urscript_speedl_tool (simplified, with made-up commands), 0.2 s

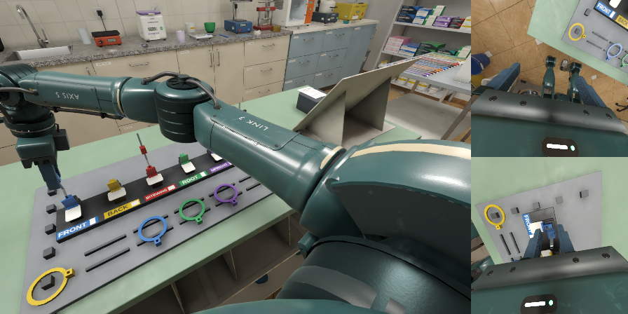R -408 337 325, -18 98 -12, -54 1 84, 30. L -378 179 18, 0 100 0, 73 0 68, 110. Base. Head -43 40. Camera 464, 0 64 77, 100 0 0

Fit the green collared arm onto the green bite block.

right: speedl(in_tool([0.008, 0.002, -0.110, 0.00, 0.00, 0.00]), a=5)
right: rq_move(186)
left: speedl(in_tool([0.000, 0.000, 0.000, 0.00, 0.00, 0.00]), a=5)
left: rq_move(0)
set_base([0.000, 0.000, 0.00])
set_head([0.00, 0.00])
